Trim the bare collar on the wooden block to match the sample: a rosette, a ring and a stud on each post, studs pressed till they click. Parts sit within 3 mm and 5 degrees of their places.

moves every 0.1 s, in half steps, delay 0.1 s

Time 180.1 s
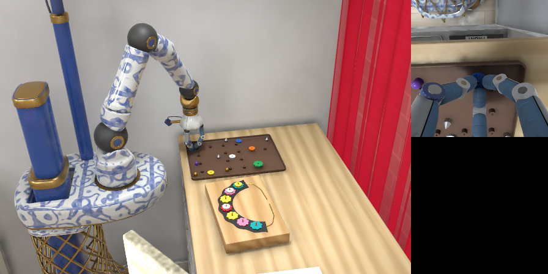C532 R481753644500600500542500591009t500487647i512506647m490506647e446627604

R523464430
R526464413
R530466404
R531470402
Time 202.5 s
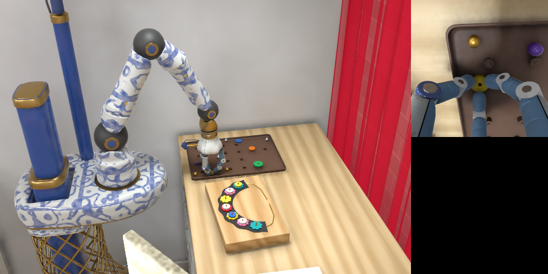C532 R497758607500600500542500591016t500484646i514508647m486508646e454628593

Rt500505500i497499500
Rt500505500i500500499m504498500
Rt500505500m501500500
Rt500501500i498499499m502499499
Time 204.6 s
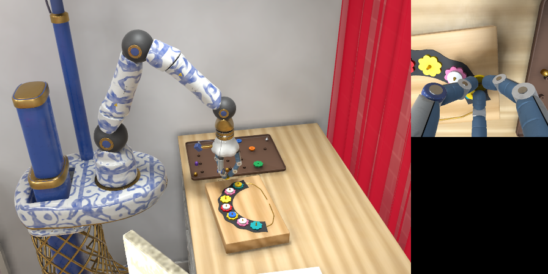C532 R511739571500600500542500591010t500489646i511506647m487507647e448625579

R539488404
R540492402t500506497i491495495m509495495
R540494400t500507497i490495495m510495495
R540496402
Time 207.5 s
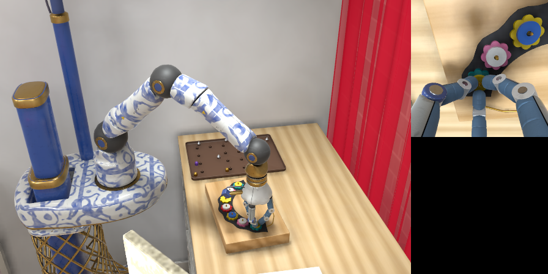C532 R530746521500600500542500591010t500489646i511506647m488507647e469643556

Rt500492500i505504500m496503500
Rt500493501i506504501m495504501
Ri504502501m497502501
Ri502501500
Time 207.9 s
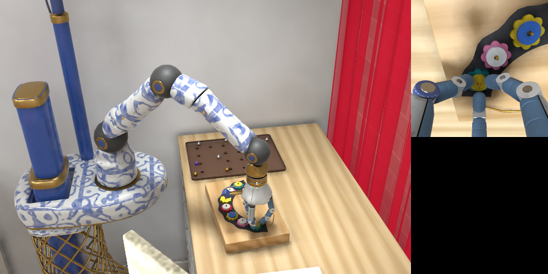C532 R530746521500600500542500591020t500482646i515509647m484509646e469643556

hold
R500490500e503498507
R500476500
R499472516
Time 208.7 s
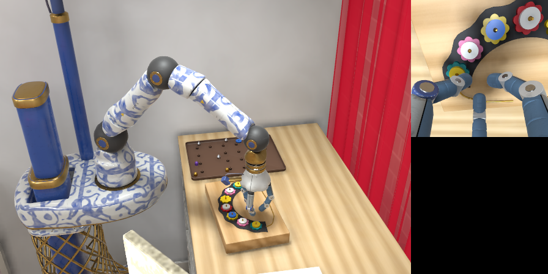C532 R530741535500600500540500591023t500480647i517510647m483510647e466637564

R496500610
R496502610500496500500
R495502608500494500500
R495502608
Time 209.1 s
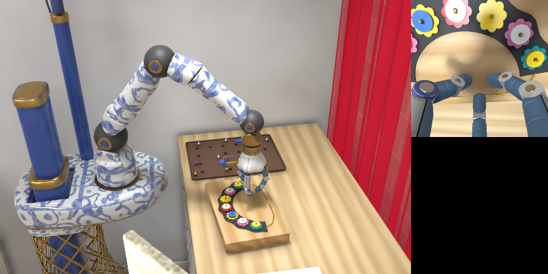C532 R530741559500600499537501593023t500480647i517510647m483510647e463633574

R496504610503496501500
R495506608503494501500
R495506608
R496504610500496500500
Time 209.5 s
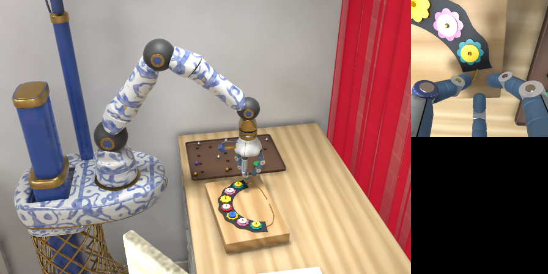C532 R529742583500600500534500594023t500480647i517510647m483510647e463632583

R495506608500494500500
R495508608
R495508608503496501500
R495508608503494501500
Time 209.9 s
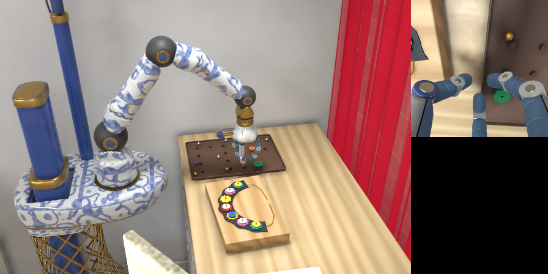C532 R529744607500600499531501595023t500480647i517510647m483510647e464634592

R495508608502494499500
R495510608
R495510608500496500500
R495512608500494500500
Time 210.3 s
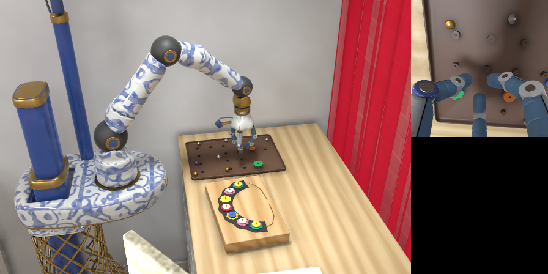C532 R528746628500600499528501596023t500480647i517510647m483510647e466637600

R494514606502494499500e509528558
R494514600502496499500
R495514593502496499500
R498512576
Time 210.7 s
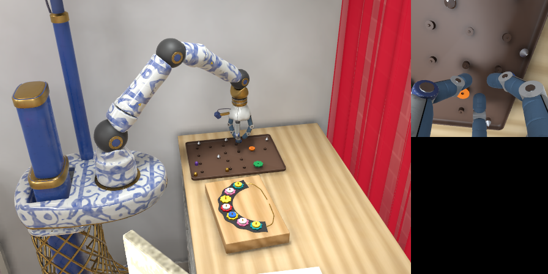C532 R528749651500600499524501597023t500480647i517510647m483510647e469643612

R497510559502498499500
R498506538
R499502518
hold
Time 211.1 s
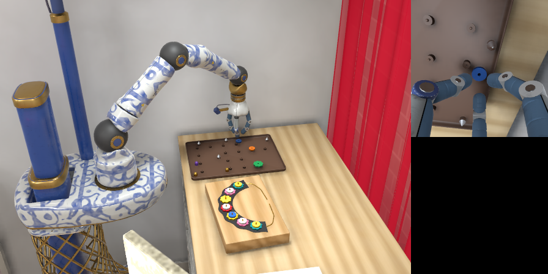C532 R527751662500600499523501597023t500480647i517510647m483510647e470649619

hold
R501504497t500503500i498499500m503499500
R501510497t500506500i496497500m504498500
R502512499m505497500
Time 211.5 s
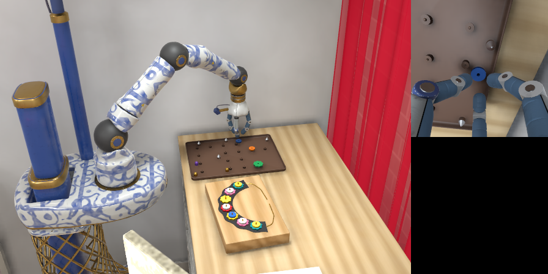C532 R528752662500600500523500597021t500482647i516510647m484509647e470649619

R502512499t500506500i495497500m505497500
R501512497t500506500i495498500m505497500
R501512497t500506500i495498500m505497500
R502514499t500506500i495497500m505497500
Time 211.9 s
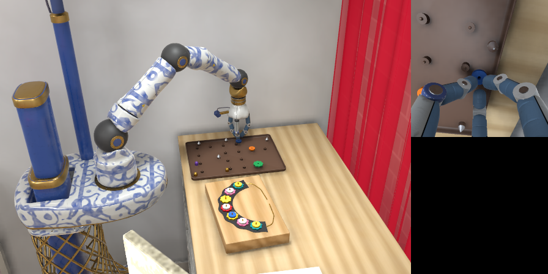C532 R528754662500600500523500597008t500489647i511506647m490506647e471650620

R502518499t500506500i495497500m505497500
R500514500i495497500m505497500
R499508498t500503498i497498498m504497498
Rt500506497i494496497m507496496
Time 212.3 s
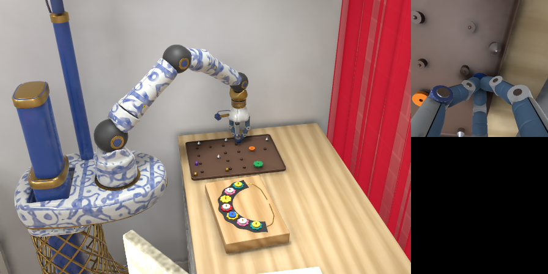C532 R528758662500600500523500597000t500493648i507505648m493504648e472652620

R500502500i493496496m507495496
Rt500511495i488493493m513492493
Rt500511494i487492492m514491492
R501502497
R506502493t500510495i488493493m512492492
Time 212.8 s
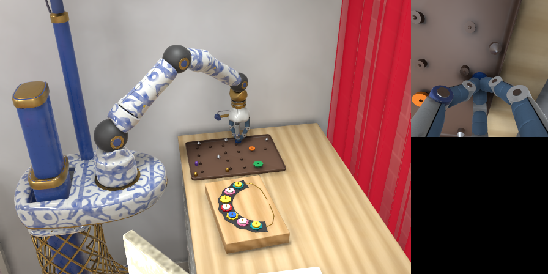C532 R528758662500600500523500597000t500494647i506504647m494504648e472652620

R511502486
R514502483m512492492
R515502484
R509502491
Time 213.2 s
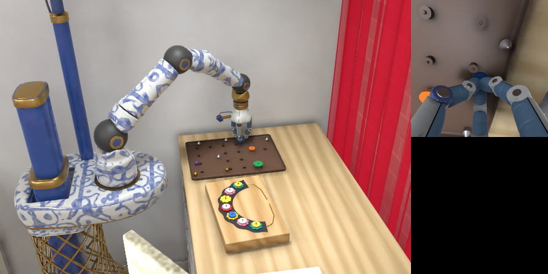C532 R531758659500600500523500597000t500494647i507504647m495504648e474652619

hold
hold
R501490497i489493493m511492493
R499478498t500504496i494496495m506495495
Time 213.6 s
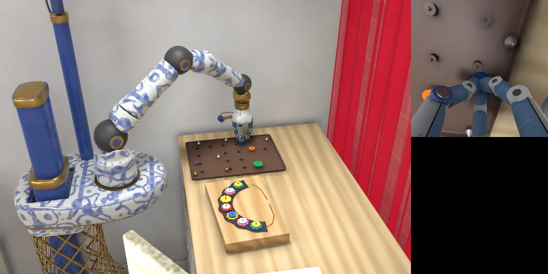C532 R531758658500600500523500597000t500494647i506504647m495504648e474652618

R498468501t500494498i503502498m496501498
R497466503t500487499i510505499m489505499
R499478503t500488500i510506500m489506500
Rt500491501
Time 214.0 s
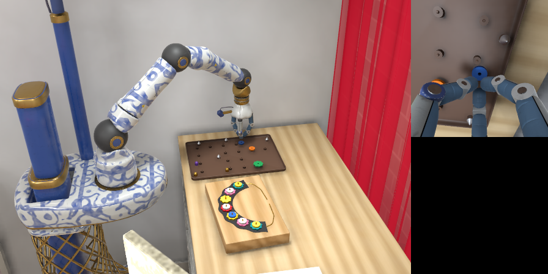C532 R531751658500600500523500597015t500484646i513507646m487507646e472649617

hold
hold
R499516498
R497530497
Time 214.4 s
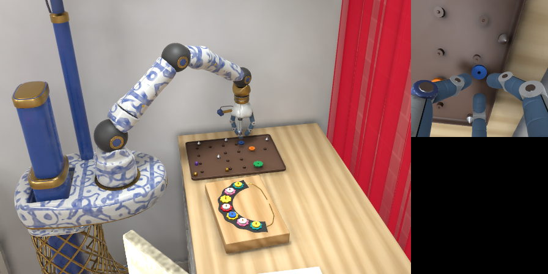C532 R531752658500600500523500597024t500480647i517510646m483510647e472650618

R499532498
R499526498
R500518500
R500508500
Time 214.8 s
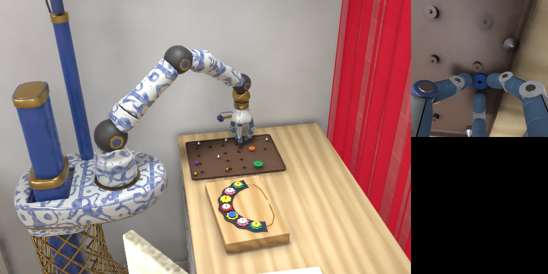C532 R530758658500600500523500597024t500480647i517510646m483510647e474652618

R500502500
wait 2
Rt500506500i496498500m505498500
hold
Rm505497500
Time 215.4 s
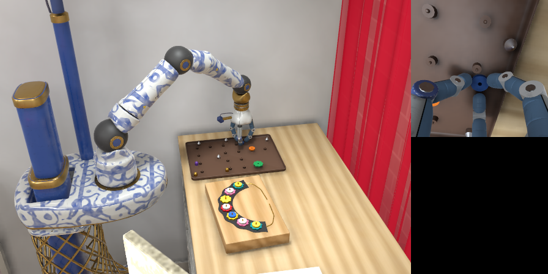C532 R530758658500600500523500597023t500481647i517510646m483509647e474652619

Rt500506500i496498500m505497500
Rt500505500i496498500m505497500
Rt500506499i496498500m506497499
Rt500506500i500500499m506496499
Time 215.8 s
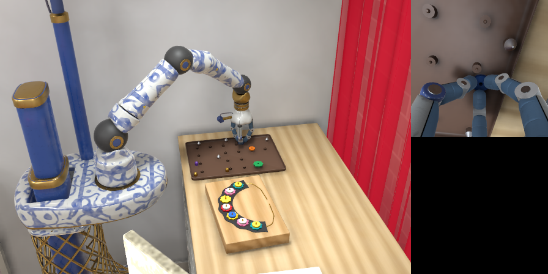C532 R530758658500600500523500597010t500489647i513508647m489507648e474652618

Rt500502500i498499499m503499499
Rt500504498i494496497m507496496
Rt500507495i489494495m511493493
R500500500i489493494m512493493
R499490498
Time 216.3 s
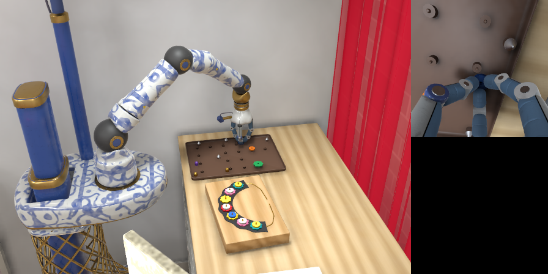C532 R531758658501600500523500597009t500490647i513507647m489506648e474652618

R497478495
R496470486
R495468469
R492464449
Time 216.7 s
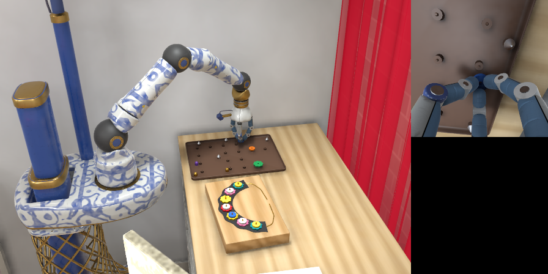C532 R530753656501600500523500597009t500490647i513507647m489506648e471648615

R486460427
R483460411
R481464403
R480468401
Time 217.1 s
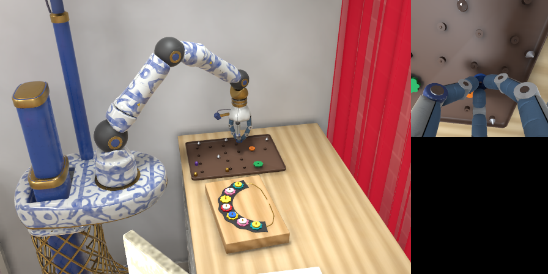C532 R527746642501600500523499597009t500490647i513507647m489506648e467639607

R481472397
R480476395
R480480395
R480484395
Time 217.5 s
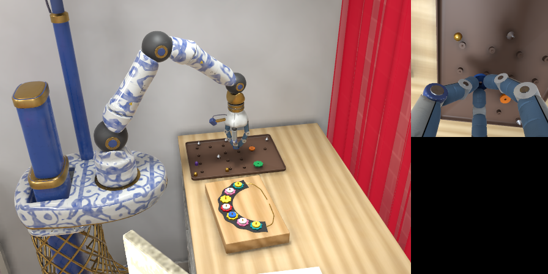C532 R521739617501600501523499597009t500490647i513507647m489506648e457629593

R482488394498500501500
R482490394
R482492394
R482492394
